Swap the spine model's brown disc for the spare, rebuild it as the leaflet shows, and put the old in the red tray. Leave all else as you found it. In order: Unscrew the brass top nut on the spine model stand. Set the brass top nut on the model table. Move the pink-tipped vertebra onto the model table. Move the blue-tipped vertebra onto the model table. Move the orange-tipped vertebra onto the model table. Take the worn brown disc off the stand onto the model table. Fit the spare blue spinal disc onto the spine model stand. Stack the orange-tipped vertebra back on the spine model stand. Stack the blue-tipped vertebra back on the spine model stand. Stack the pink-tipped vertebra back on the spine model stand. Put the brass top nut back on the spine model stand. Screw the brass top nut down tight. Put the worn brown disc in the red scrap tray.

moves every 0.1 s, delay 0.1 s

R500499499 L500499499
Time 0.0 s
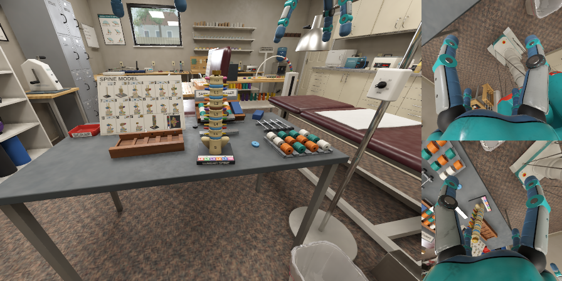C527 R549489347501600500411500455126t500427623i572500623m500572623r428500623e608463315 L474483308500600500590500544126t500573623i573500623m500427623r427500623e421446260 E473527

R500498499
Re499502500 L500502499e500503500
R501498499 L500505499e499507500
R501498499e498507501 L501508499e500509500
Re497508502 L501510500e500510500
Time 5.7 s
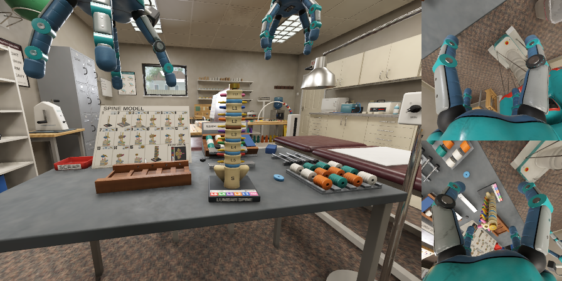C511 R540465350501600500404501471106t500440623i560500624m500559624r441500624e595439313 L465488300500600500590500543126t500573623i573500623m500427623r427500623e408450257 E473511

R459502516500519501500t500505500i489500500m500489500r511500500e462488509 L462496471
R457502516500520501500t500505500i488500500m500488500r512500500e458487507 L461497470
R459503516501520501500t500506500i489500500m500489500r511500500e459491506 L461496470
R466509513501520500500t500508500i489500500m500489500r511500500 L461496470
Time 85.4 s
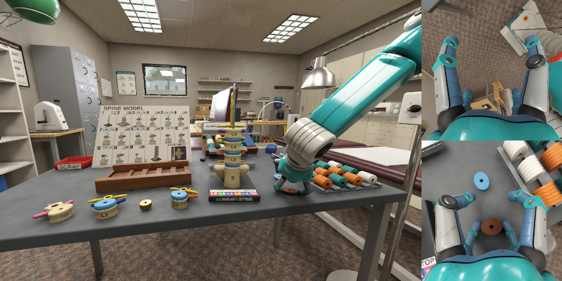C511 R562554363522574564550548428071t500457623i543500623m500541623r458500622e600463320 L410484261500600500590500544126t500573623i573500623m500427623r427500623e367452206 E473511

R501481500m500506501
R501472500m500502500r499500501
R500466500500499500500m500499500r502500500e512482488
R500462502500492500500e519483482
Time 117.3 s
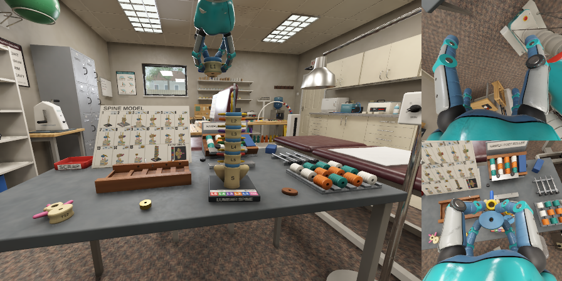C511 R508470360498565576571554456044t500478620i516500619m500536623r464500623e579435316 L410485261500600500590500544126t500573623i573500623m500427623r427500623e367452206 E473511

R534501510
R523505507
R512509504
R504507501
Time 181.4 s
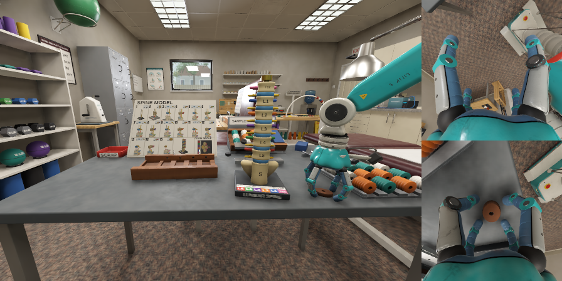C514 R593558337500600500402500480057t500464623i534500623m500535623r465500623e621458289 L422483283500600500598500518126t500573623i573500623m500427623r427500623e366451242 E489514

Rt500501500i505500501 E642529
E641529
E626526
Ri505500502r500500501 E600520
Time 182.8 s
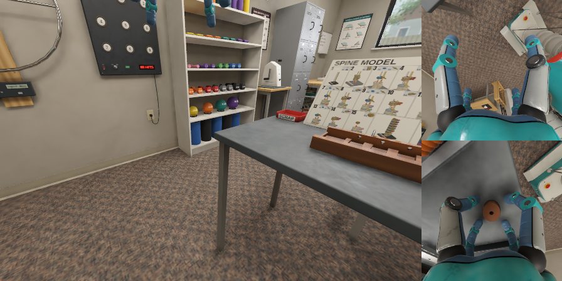C524 R644553232500600500419500558054t500468623i535500624m500536624r468500624e628454179 L489479321500600500580500440126t500573623i573500623m500427623r427500623e421447335 E536524

Rt500505500i494500500m500493500r506500500
Rt500505500i494500500m500493500r506500500
Rt500505500i494500500m500493500r506500500
Rt500505500i494500500m500493500r506500500
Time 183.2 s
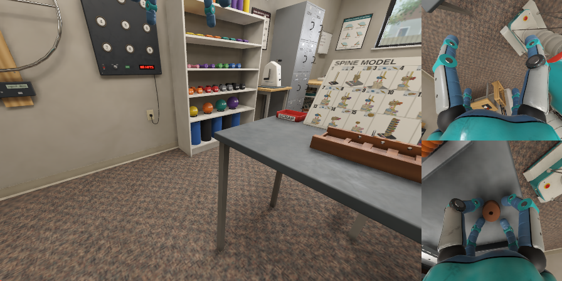C524 R644553232500600500419500558042t500475623i528500624m500530624r475500624e628454179 L489479321500600500580500440126t500573623i573500623m500427623r427500623e421447335 E536524

Rt500505500i494500500m500493500r506500500
Rt500505500i494500500m500493500r506500500
Rt500505500i494500499m500493499r506500499
Rt500500499i499500499m500493499r501500499
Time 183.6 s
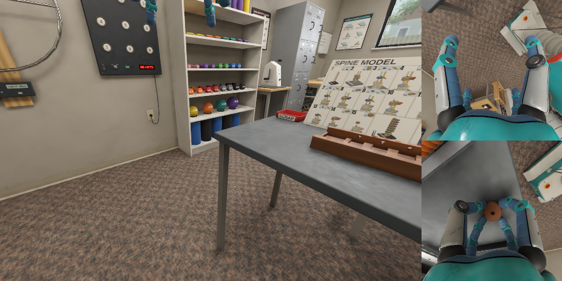C524 R644553232500600500419500558034t500478624i525500624m500525624r478500624e628454179 L489479321500600500580500440126t500573623i573500623m500427623r427500623e421447335 E536524

Rt500504498i493500497m500493497r507500497
R500500499t500509496i487500495m500487495r514500494
R500494499t500513494i481500492m500482492r519500491
R500485499
R500471499t500512495
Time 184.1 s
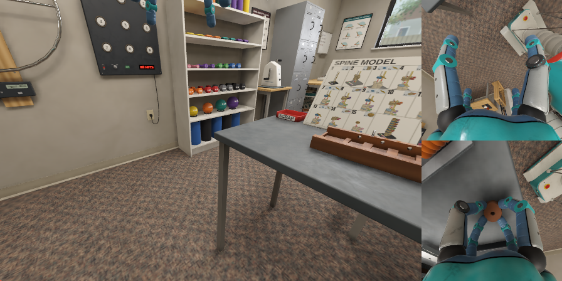C524 R644549232500600500419500558031t500479623i524500623m500524623r480500623e627453178 L489479321500600500580500440126t500573623i573500623m500427623r427500623e421447335 E536524

R499460499
R498453499500498500500
R498449498500495500500
R497447497500491500500
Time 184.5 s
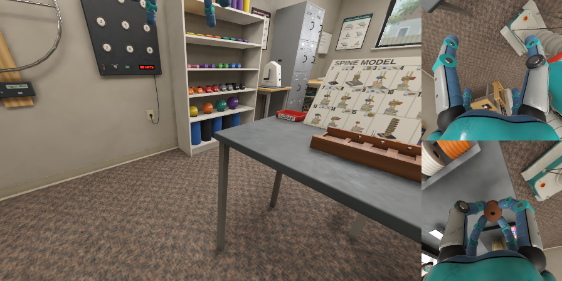C524 R644532232500600500416500555031t500479623i524500623m500524623r480500623e624447170 L489479321500600500580500440126t500573623i573500623m500427623r427500623e421447335 E536524

R496449496499487500500
R495449496499485500500e492486487
R494448496500484500500
R493448496500483500500
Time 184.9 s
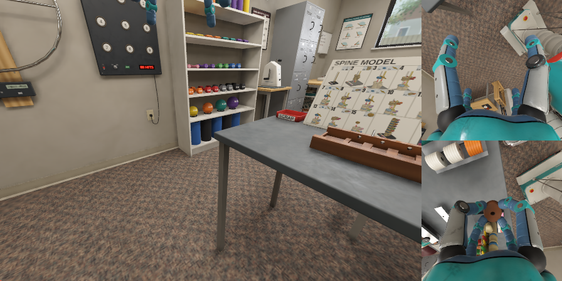C524 R642510230500600500407500536031t500479623i524500623m500524623r480500623e621441163 L489479321500600500580500440126t500573623i573500623m500427623r427500623e421447335 E536524

R494448496499483500500
R494448497499483500500
R492449498500483500500
R489451501500482500500
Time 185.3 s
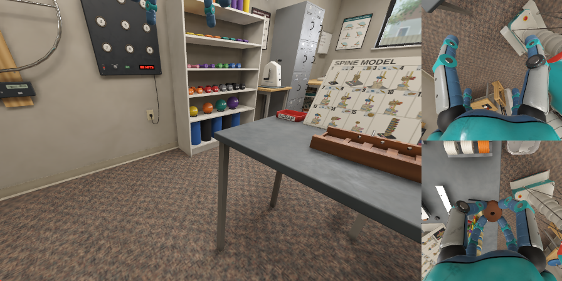C524 R639488229500600500401500511031t500479623i524500623m500524623r480500623e619438160 L489479321500600500580500440126t500573623i573500623m500427623r427500623e421447335 E536524

R484452507499480500500e495484509
R479457516499479500500e495481517
R474462522499478500500e495482522
R472471525500480500500e495484525
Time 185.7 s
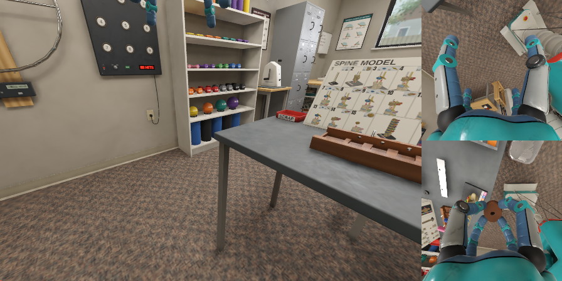C524 R629468237500600500403500475031t500479623i524500623m500524623r480500623e617431167 L489479321500600500580500440126t500573623i573500623m500427623r427500623e421447335 E536524

R472477528500482500500
R477484524500486500500
R483489517500490500500
R490494508500495500500
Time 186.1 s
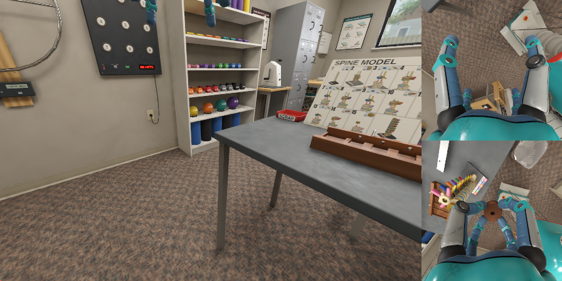C524 R621462246500600500409500458031t500479623i524500623m500524623r480500623e615425176 L489479321500600500580500440126t500573623i573500623m500427623r427500623e421447335 E536524

R497497502500498500500
hold
hold
hold
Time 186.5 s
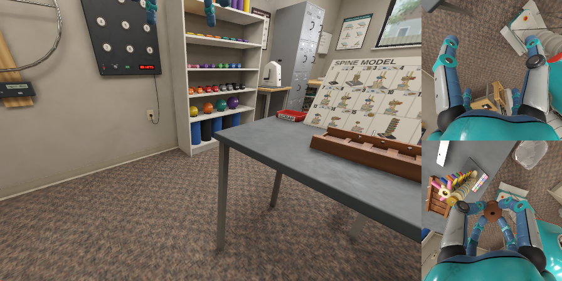C524 R620462247500600500410500456031t500479623i524500623m500524623r480500623e615425177 L489479321500600500580500440126t500573623i573500623m500427623r427500623e421447335 E536524

R499499499
B501500501
B504500506
B508500515
Ri482499493r518499492 B512501525
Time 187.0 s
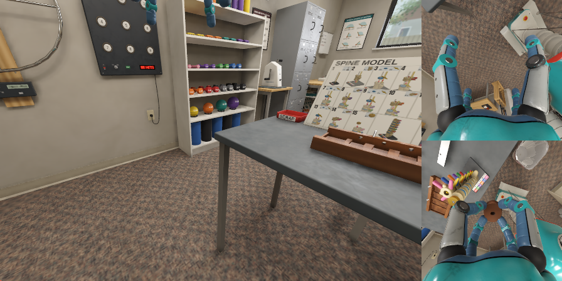C524 R620462246500600500410500457031t500479623i524500623m500524623r480500623e614425175 L489479321500600500580500440126t500573623i573500623m500427623r427500623e421447335 E536524

Ri482499493r518499492 B517501534
R500499501i482499493r518499492 L499499500 B522503541
Ri482499492r518499492 B526504547
R499499501i482499492r518499492 B530505551
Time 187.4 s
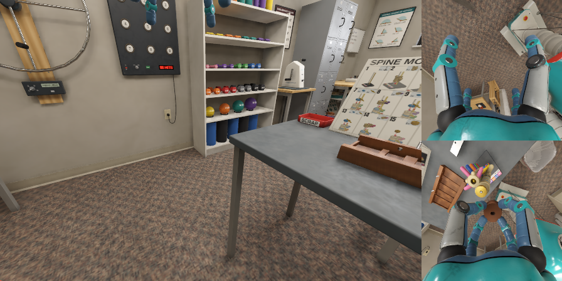C524 R620462247500600500410500457031t500479623i524500623m500524623r480500623e615425178 L489479321500600500580500440126t500573623i573500623m500427623r427500623e421447335 E536524

Ri482499492r518499492 B533507550
R500499500i482499492r518499492 B536509550
Ri482498492r518498492 L499499500 B540510553
Ri482498492r518498492 B542512557
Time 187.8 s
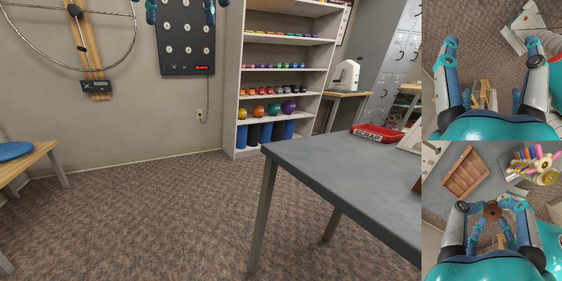C524 R620462247500600500410500457031t500479623i524500623m500524623r480500623e615425178 L489479321500600500580500440126t500573623i573500623m500427623r427500623e420447335 E536524

Ri482498492r518498492 B544514560
Ri482498492r518498492 B545516559
Ri482498492r518498492 B546518560
R499499501i482498492r518498492 B545519559
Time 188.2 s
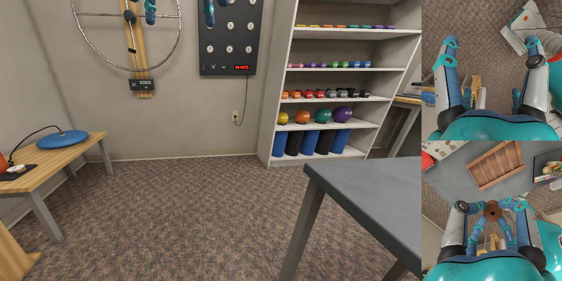C524 R620462247500600500410500457031t500479623i524500623m500524623r480500623e615425178 L489479321500600500580500440126t500573623i573500623m500427623r427500623e420447335 E536524

Ri482498492r518498492 B543521556
Ri482498492r518498492 B541523553
Ri482498492r518498492 B539525548
Ri482498492r518498492 B536527543
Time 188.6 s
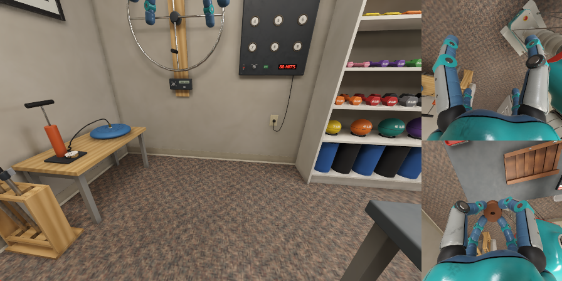C524 R620462247500600500410500457031t500479623i524500623m500524623r480500623e615425178 L489479321500600500580500440126t500573623i573500623m500427623r427500623e420447335 E536524

Ri482498492r518498492 B533529537
Ri482498492r518498492 B529530530
Ri482498492r518498492 L500499501 B524532522
R499498498i482498492r518498492 B519533515
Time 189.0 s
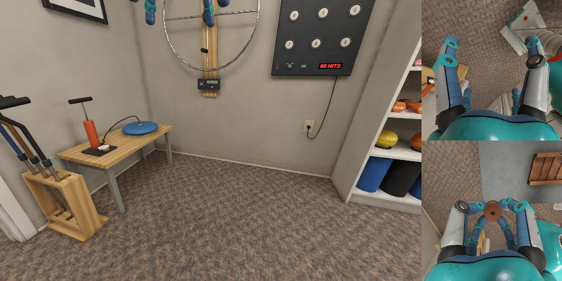C524 R620462247500600499410500457031t500479623i524500623m500524623r480500623e614425178 L489479322500600500580500440126t500573623i573500623m500427623r427500623e420447334 E536524

Ri482498492r518498492 B514535506
Ri482498492r518498492 B508536497
R499498497i482498492r518498492 L499498498 B503537488
Ri482498492r518498492
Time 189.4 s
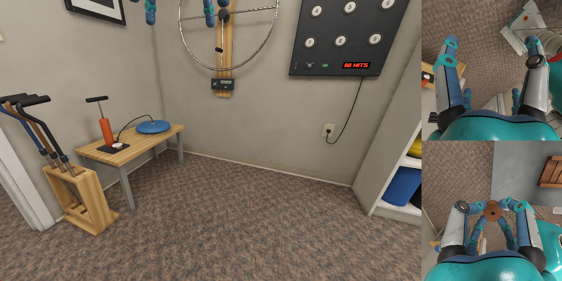C524 R620462247500600499410500457031t500479623i524500623m500524623r480500623e615425178 L489479322500600500580500440126t500573623i573500623m500427623r427500623e419447334 E536524

Ri482498492r518498492 L500498498
Ri482498492r518498492
Ri482498492r518498492
Ri482498492r518498492
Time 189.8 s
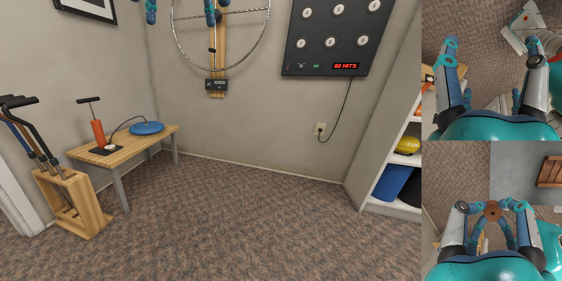C524 R620462247501600500410500457031t500479623i524500623m500524623r480500623e615425177 L489479322500600500580500440126t500573623i573500623m500427623r427500623e421447335 E536524

Ri482498492r518498492
Ri482498492r518498492
Ri482498492r518498492
Ri482498492r518498492
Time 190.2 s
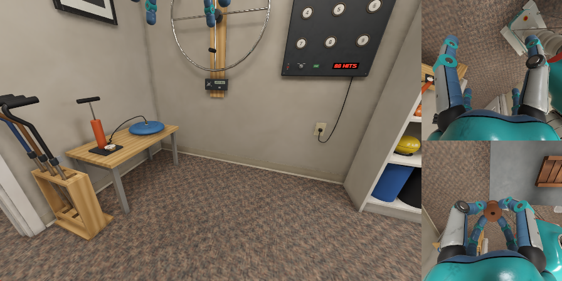C524 R620462247500600500410500457031t500479623i524500623m500524623r480500623e615425177 L489479322500600500580500440126t500573623i573500623m500427623r427500623e421447335 E536524

Ri482497492r518497492 B500500500
Ri482497492r518497492 E493499
Ri482497492r518497492 E474497
R498498500i482497492r518497492 L496498498 E445494
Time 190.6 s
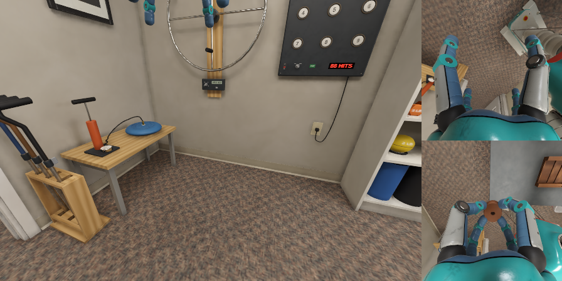C524 R619462251500600499411500454031t500479623i524500623m500524623r480500623e616425181 L486479321500600500582500442126t500573623i573500623m500427623r427500623e417447332 E534524

Ri482497492r518497492 E413491
Rt500512494i482497492r518497492 L500499500 E385488
R501500500i482497492r518497492 E362485
Ri482497492r518497492 E346483
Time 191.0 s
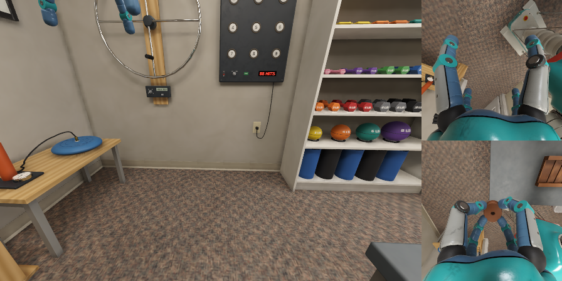C521 R597463300501600500440500420031t500480623i524500623m500524623r480500623e624426236 L446480306500600500599500483126t500573623i573500623m500427623r427500623e379448286 E509521

Ri482497492r518497492 L500498498 E340482
Rt500512495i482497492r518497492 E342483
R501499499i482497492r518497492 E354484
Ri482497492r518497492 L500499500 E373487
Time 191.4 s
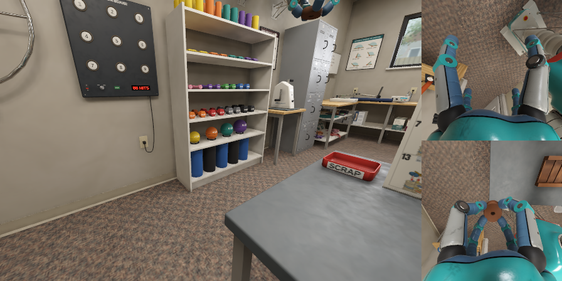C517 R529465345501600500503500400031t500479623i524500623m500524623r480500623e591428312 L408482255500600500587500549126t500573623i573500623m500427623r427500623e368450198 E470517

Ri482497492r518497492 E400489
Ri482497492r518497492 E433493
Ri482497492r518497492
Ri482497492r518497492
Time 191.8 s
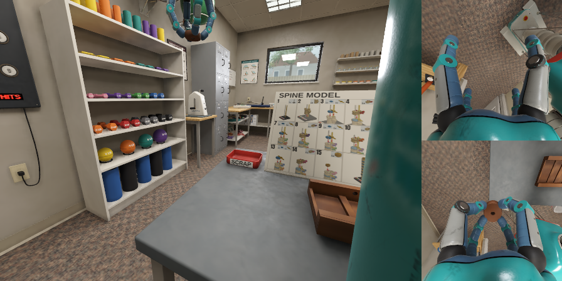C515 R486466348500600500538500407031t500479623i524500623m500524623r480500623e555429339 L403483222500600500565500576126t500573623i573500623m500427623r427500623e386451154 E450515

Ri482497492r518497492
Ri482497492r518497492
Ri482497492r518497492
Ri482497492r518497492
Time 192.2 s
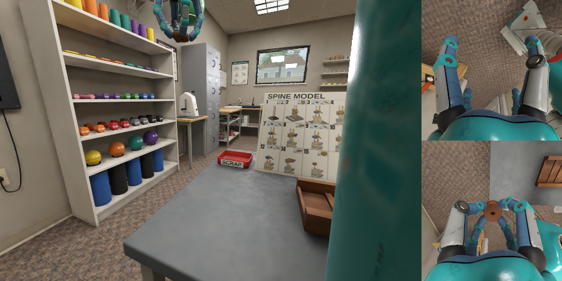C515 R484466348500600500540500408031t500479623i524500623m500524623r480500623e553429340 L403483220500600500564500577126t500573623i573500623m500427623r427500623e388451152 E449515

Ri482497492r518497492
R503501501i482497492r518497492
R507507506i482497492r518497492
R512515514i482497492r518497492
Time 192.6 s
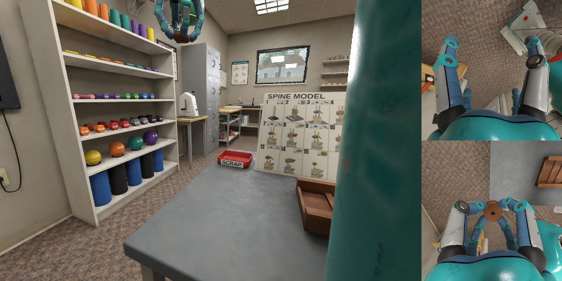C515 R485467349500600501540500408031t500479623i524500623m500524623r480500623e554430340 L403483220500600500564500577126t500573623i573500623m500427623r427500623e388451152 E449515

R519524521i482497492r518497492
R523530526500501500500i482497492r518497492
R525533528i482497492r518497492
R525534528i482497492m500484493r518497492
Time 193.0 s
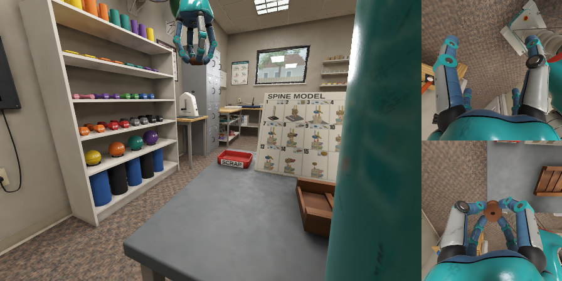C515 R494480359500600500539500408031t500479623i524500623m500524623r480500623e563437343 L403483220500600500564500577126t500573623i573500623m500427623r427500623e388451152 E449515

R526534529500501500500i482497492r518497492
R526534529i482497492r518497492
R526535529i482497492r518497492
R526534529i482497492r518497492
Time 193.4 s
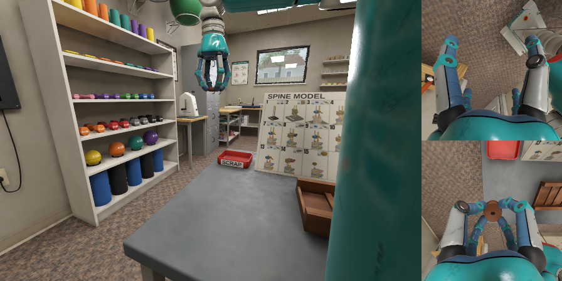C515 R505496372501600500538500407031t500479623i524500623m500524623r480500623e571445344 L403483220500600500564500577126t500573623i573500623m500427623r427500623e388451152 E449515

R526533529500501501500i482497492r518497492
R526534529i482497492r518497492e509508500
R526535529500501500500i482497492r518497492
R524535528i482497492r518497492
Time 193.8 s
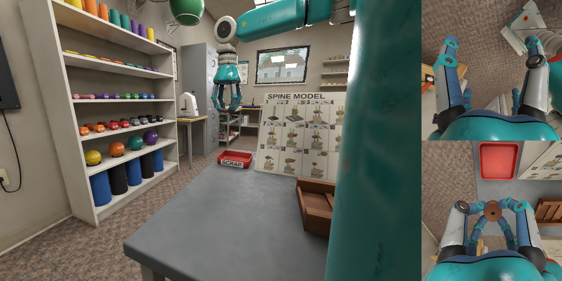C515 R516512385500600500537500407031t500479623i524500623m500524623r480500623e575449344 L403483220500600500564500577126t500573623i573500623m500427623r427500623e388451152 E449515

R522538525i482497492r518497492
R517538519i482497492r518497492
R511539512i482497492r518497492
R507535507i482497492r518497492
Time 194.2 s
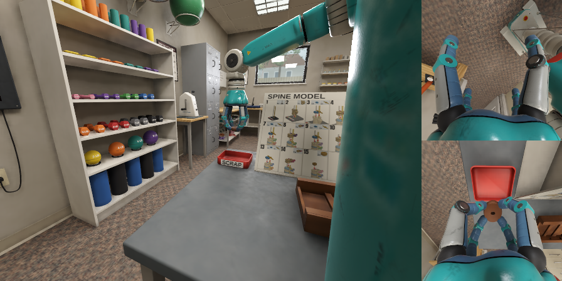C515 R524531394500600500536500407031t500479623i524500623m500524623r480500623e574453347 L403483220500600500564500577126t500573623i573500623m500427623r427500623e388451152 E449515

R503526503t500513494i482497492r518497492
R501515500i482497492r518497492
R501506499t500512494i482497492r518497492
Ri482497492r518497492
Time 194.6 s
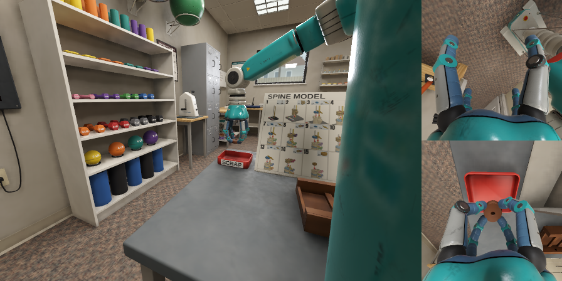C515 R525537394500600500536500407031t500479623i524500623m500524623r480500623e572456348 L403483220500600500564500577126t500573623i573500623m500427623r427500623e388451152 E449515

Ri482497492r518497492
R500498500i482497492r518497492
R500501500i482497492r518497492
R501507501i482497492r518497492
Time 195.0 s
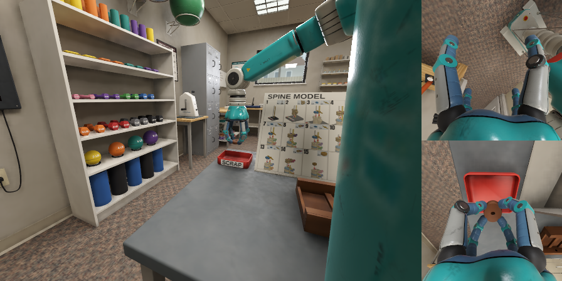C515 R525538394500600500536500407031t500480623i524500623m500524623r480500623e572456348 L403483220500600500564500577126t500573623i573500623m500427623r427500623e388451152 E449515

R502515503500501500500i482497492r518497492
R502522503i482497492r518497492e489505505
R501526502i482497492r518497492
R500525502500500501500i482497492r518497492
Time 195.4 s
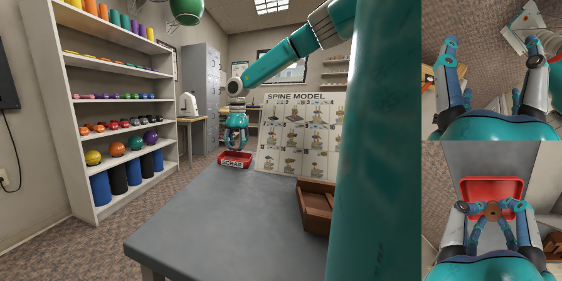C515 R525548396500600500536500407031t500480623i524500623m500524623r480500623e568458350 L403483220500600500564500577126t500573623i573500623m500427623r427500623e388451152 E449515

R501523500i482497492r518497492
R501518500i482497492r518497492
R500512499i482497492r518497492
R500508499i482497492r518497492
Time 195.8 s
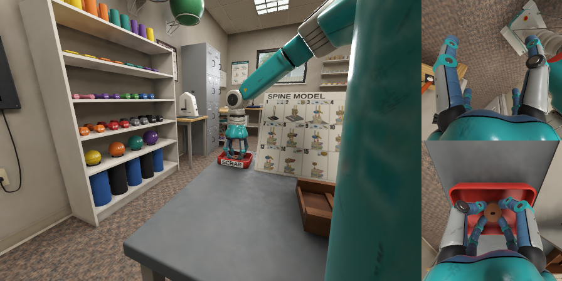C515 R525555396500600500535500406031t500480623i524500623m500524623r480500623e565462351 L403483220500600500564500577126t500573623i573500623m500427623r427500623e388451152 E449515

R501505499i482497492m500484494r518497492
Ri482497492r518497492
R501501500i482497492r518497492
Ri482497492r518497492
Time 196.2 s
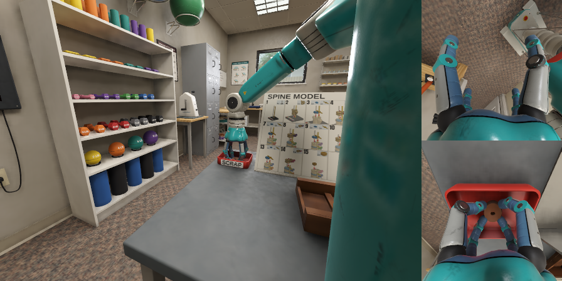C515 R525556396500600500535500406031t500480623i524500623m500524623r480500623e565462352 L403483220500600500564500577126t500573623i573500623m500427623r427500623e388451152 E449515

Ri482497492r518497492
Rt500507497i490498496m500491497r510498496
Rt500501500i499500500m500499500r501500500
Rt500499500i501500500m500501500r499500500
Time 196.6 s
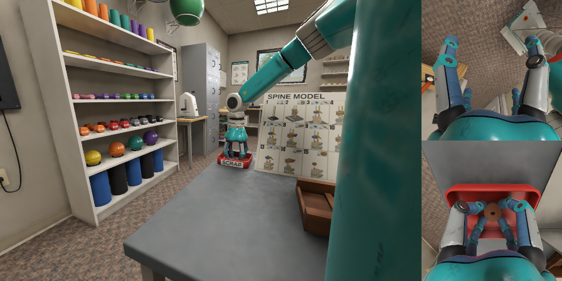C515 R525556396500600500535500406032t500479623i524500623m500524623r479500623e565462352 L403483220500600500564500577126t500573623i573500623m500427623r427500623e388451152 E449515

Rt500498500i502500500m500503500r497500500
Rt500497500i503500500m500504500r496500500
Rt500494500i506500500m500507500r491500500
Rt500494500i507500500m500507500r491500500
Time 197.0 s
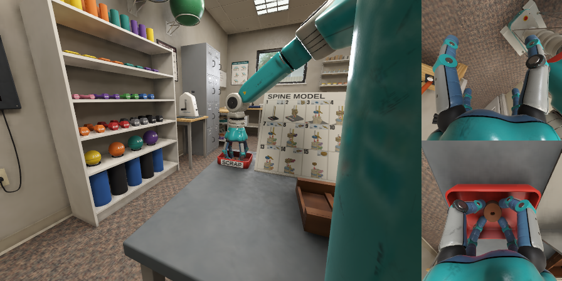C515 R525556396499600500535500406038t500475623i526500623m500527623r476500623e565462352 L403483220500600500564500577126t500573623i573500623m500427623r427500623e388451152 E449515

Rt500494500i507500500m500507500r491500500
Rt500496500i506500500m500506500r493500500
Rt500497500i505500501
R501496499i501500501m500501501r498500500
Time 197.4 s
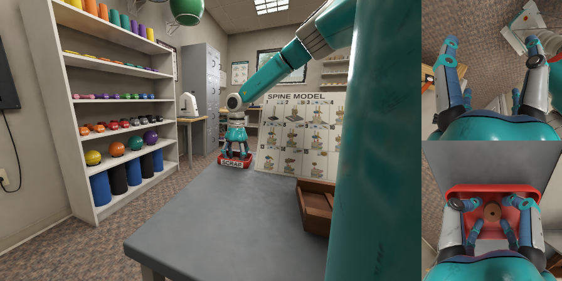C515 R525556396500600500535500406050t500469623i532500623m500533622r468500623e565462352 L403483220500600500564500577126t500573623i573500623m500427623r427500623e388451152 E449515

R501487499t500503499i496500499m500496499r504500499
R501477500t500509498i488500497m500488497r512500497
R501469500t500513496i483500494m500483494r518500494
R500461499t500499501i500500501m500501501r499500501
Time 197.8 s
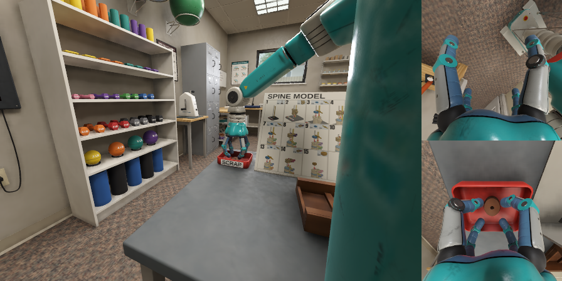C515 R525546396499600500535500407029t500479620i521500619m500521619r480500619e568459350 L403483220500600500564500577126t500573623i573500623m500427623r427500623e388451152 E449515

R499454497t500493502i507500503m500506503r493500503
R496450491
R490452482
R485456474
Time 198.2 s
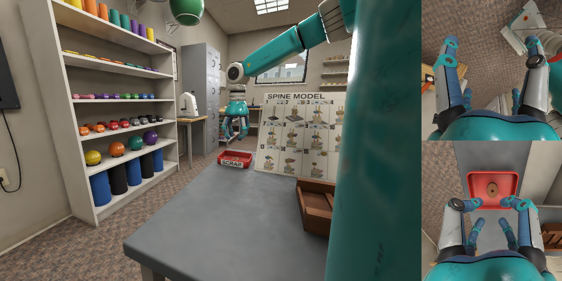C515 R522526390499600500536500407045t500470623i529500623m500529623r471500623e574453346 L403483220500600500564500577126t500573623i573500623m500427623r427500623e388451152 E449515

R483460470500500499500
R482461468e505487493
R483463468e502489495
R485468472
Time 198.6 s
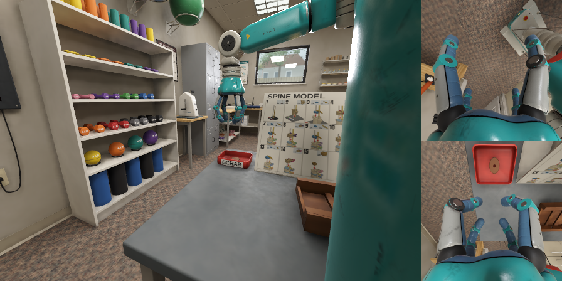C515 R515512379500600500536500407046t500470623i530500623m500529623r471500623e577449343 L403483220500600500564500577126t500573623i573500623m500427623r427500623e388451152 E449515

R490478481
R494486488
R497493495
hold
